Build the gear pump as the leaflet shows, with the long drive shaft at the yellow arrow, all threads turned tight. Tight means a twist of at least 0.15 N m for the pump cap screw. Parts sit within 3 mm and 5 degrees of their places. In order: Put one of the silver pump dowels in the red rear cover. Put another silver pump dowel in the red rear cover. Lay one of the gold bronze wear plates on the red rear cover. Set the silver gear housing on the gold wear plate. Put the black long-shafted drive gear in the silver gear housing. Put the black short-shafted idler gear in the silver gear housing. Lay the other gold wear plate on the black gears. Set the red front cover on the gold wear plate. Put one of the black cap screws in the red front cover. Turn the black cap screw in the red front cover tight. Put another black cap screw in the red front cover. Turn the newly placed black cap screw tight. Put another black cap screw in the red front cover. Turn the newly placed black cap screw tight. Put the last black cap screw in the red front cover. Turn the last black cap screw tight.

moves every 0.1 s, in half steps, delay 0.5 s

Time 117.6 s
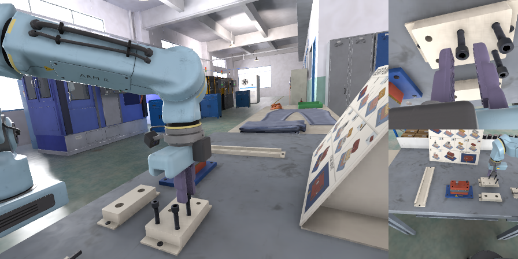C510 R498543330501600500452500412019e419477321

R500500500
hold
hold
hold
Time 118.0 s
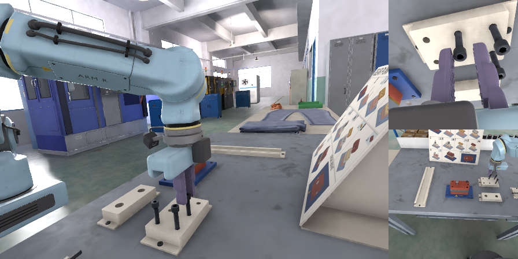C510 R497543330501600500452500412019e419477321

R500496500
R500490500
R500476500500498500500
R499464503500496500500
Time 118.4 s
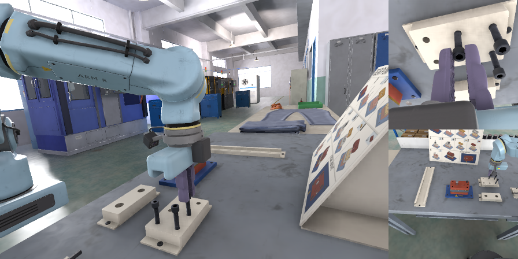C510 R497543330501600500452500412011e419477321

R500450509500484500500
R500442516500468500500
R500440528500448500500
R499440535500430500500
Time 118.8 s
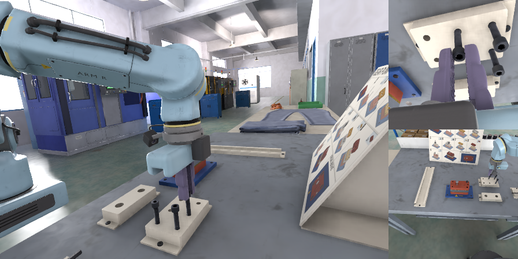C510 R497540330501600500452500412011e418475321

R500442541500420500500
R501442546500412500500
R501450550498410501500
R500460557500408500500
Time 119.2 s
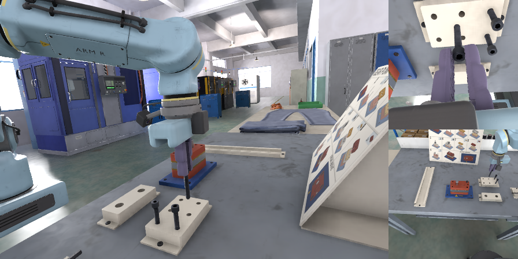C510 R497528334501600500475500403011e417469325

R500476564500408500500
R499488572500408500500e511496515
R500496576500408500500
R502500577502406499500
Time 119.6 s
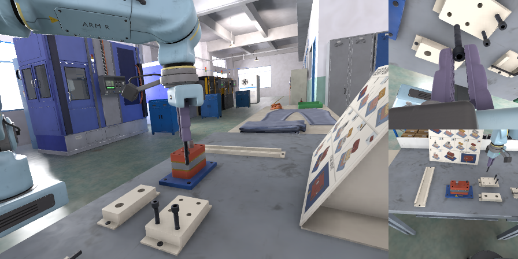C510 R497516344501600499538499408011e418462331

R501500578501408497500
R501500578501408497500
R500500576500408500500
R501502575500410500500
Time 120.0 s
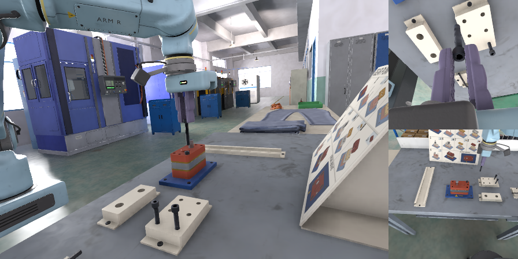C510 R497512361501600499592499462011e420461335

R500502573500412500500
R498504570502412499500
R499516567502412499500
R500528560500416500500e529524518
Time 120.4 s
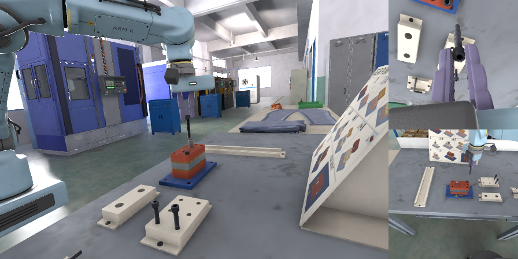C510 R498512376502600500598498522011e425461340

R501538546500428500500
R501540530500446500500
R500530516502468499500
R501518506500488500500
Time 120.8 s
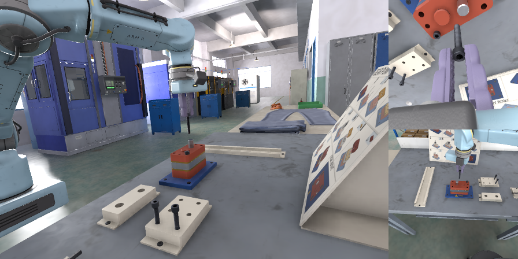C510 R498515393502600501556498583011e430462346

R500508500500496500500
hold
hold
R499502498
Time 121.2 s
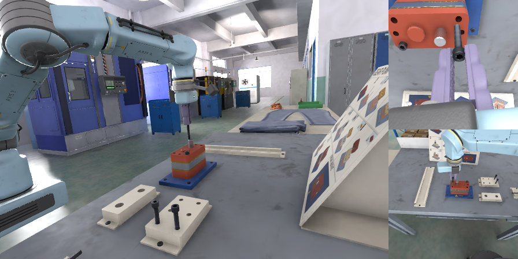C510 R498522399501600502525498597011e434467348

R499504498
R500508500501500502500
R500512500
R500518500
R499522498
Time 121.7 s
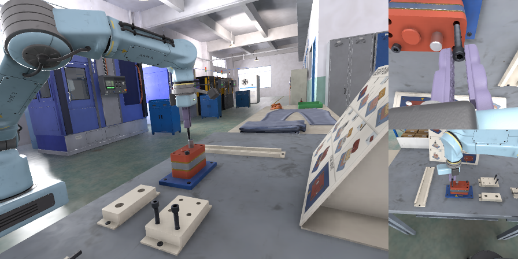C510 R498523399501600502523498597011e435468348

R502526499
R502528499
R500530500
R498526501
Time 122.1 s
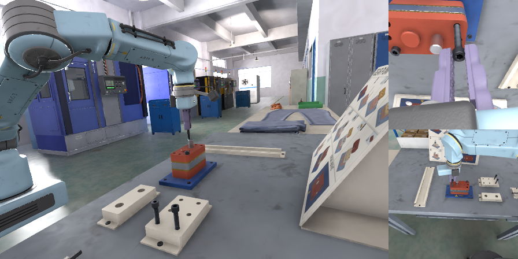C510 R498525399500600502523498597011e435469347

R498522501
R500516500
R499510498
R500506500
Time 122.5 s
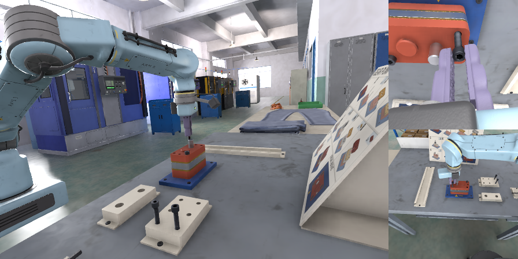C510 R498531398500600502523498597011e437472346

hold
hold
R500504500497526499500
R498504501496554500500
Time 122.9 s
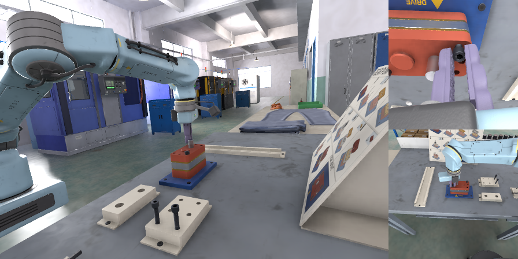C510 R498535399500600502523498597011e437474346

R498504501497574502500e502502503
R498504501498588501500
R498504501500596500500
R499504503500598500500
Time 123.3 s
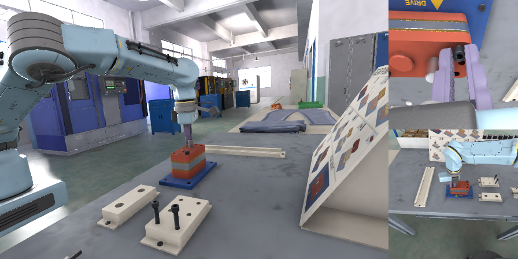C510 R498535399501600501531498595011e437474346

R499504503498598501500e503504501
R501504502498598501500
R501504502498598501500
R502504503498598501500
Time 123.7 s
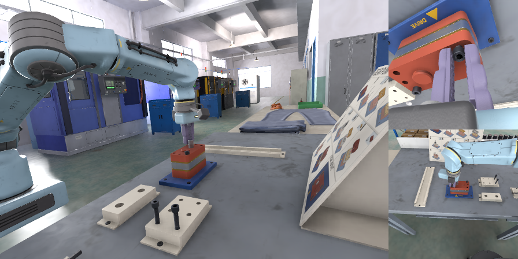C510 R497536399500600501586499552011e437474346

R504504502498598501500
R504504502500598500500e504506502
R504504500500600500500
R504504500498600501500
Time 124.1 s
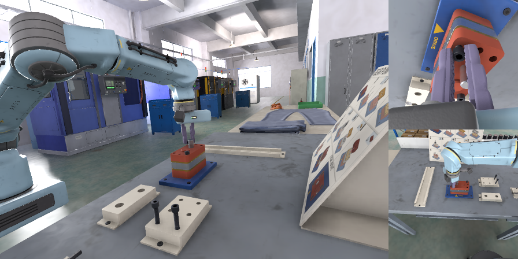C510 R497536400500600500600500490011e438474347

R504504500498602501500
R506504499498602501500e505508502
R505504497500602500500
R505504497500602500500
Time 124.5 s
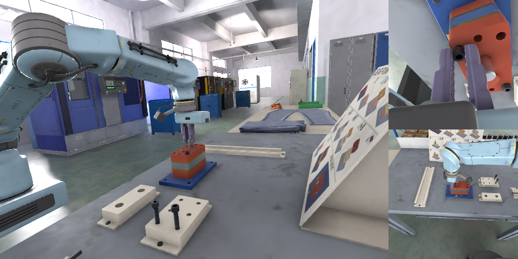C510 R497536401501600501567500426011e438474347

R504504495500602500500
R504504495501602502500
R503504494501602502500
R503504494499602503500e501506497
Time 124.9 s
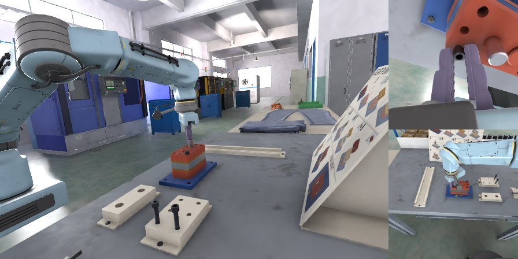C510 R498536401501600500498500400011e439475348

R501504493498602501500
R501504493500600500500
R499504494500600500500
R499504494501602502500e499506494
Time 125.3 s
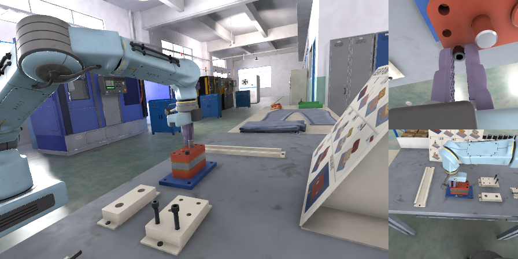C510 R500536401501600500423501437011e439474348

R499504494501602502500
R497504495500598500500
R497504495500594500500
R497504495500582500500e501504493
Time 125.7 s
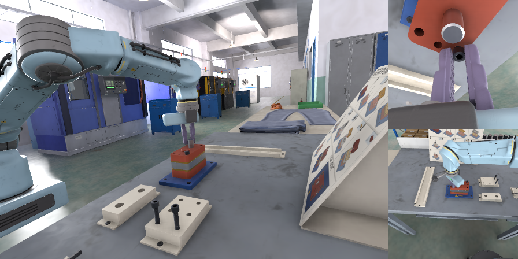C510 R500536400501600500400501497011e439475348

R498504497498564501500
R499504498500536500500
hold
hold
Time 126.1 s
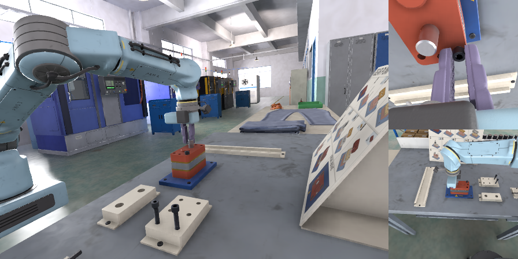C510 R499536399501600500424500565011e438475347

R500504500498500501510
R500504500498500501505
hold
hold
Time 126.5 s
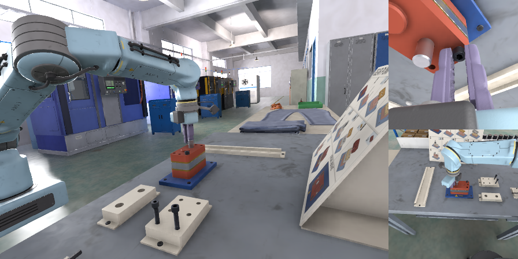C510 R499536399501600500446500584011e438475347

hold
R502496499500484500500
R503490498500458500500
R506488499500434500500
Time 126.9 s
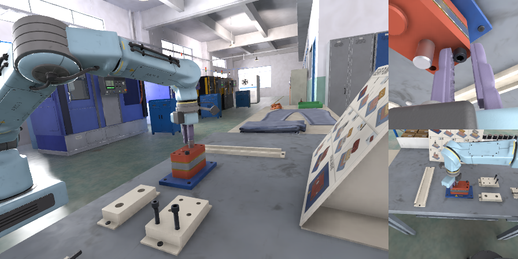C510 R499536398501600499446501584017e438475347

R506492503500416500500
R503494505501408502500
R501496506501404502500e502504503
R501498506500402500500
R499500507500400500500
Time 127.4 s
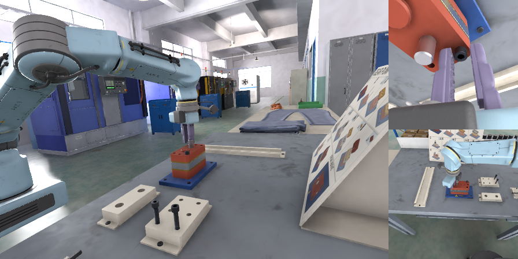C510 R500535398501600499429501571017e438474348

R498498508500400500500
R497500506500400500500
R497500506500400500500
R496500505500400500500e501504497
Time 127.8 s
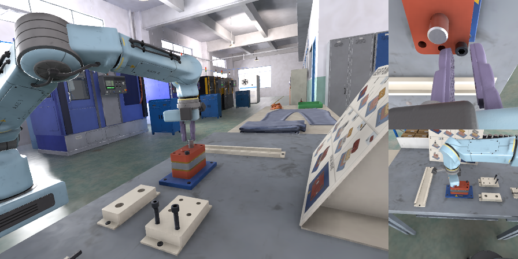C510 R500534399500600500400500509017e439474349

R495500503500400500500
R492500502500402500500
R492500502500400500500
R494500501500402500500
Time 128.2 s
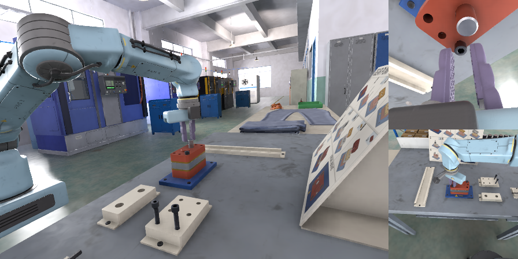C510 R500534401501600500421500438017e439473349

R495500498500402500500
R494500497500400500500e498502492
R495500496500402500500
R495500496500402500500
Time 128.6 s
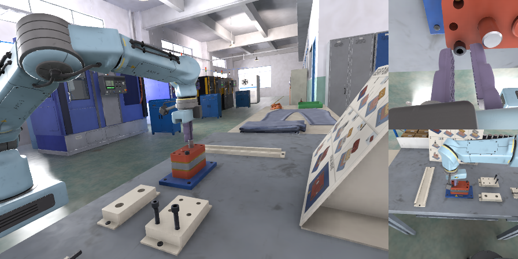C510 R498533402500600500485500401017e438473349

R494500494502402499500
R496500493502402499500
R499500494500402500500
R500500496500404500500e499504494
